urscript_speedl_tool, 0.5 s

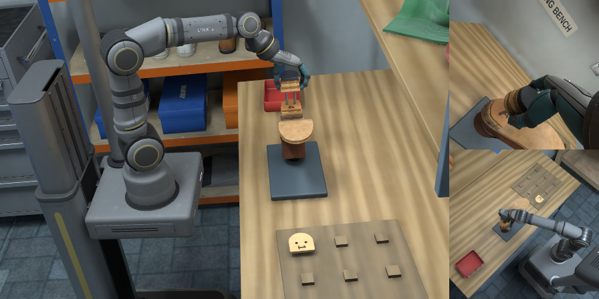R 96 757 1315, 0 100 0, 100 0 -1, 45, tips 13 10 105, 18 67 105, 3 68 105. Base. Camera 1002, -6 58 81, 99 10 0

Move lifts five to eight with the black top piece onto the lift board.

speedl(in_tool([-0.131, 0.030, -0.015, 0.00, 0.03, 0.00]), a=5)
rq_move(160)
set_thumb([0.000, 0.000, 0.000])
set_index([0.000, 0.000, 0.000])
set_middle([0.000, 0.000, 0.000])
set_base([0.000, 0.000, 0.000])
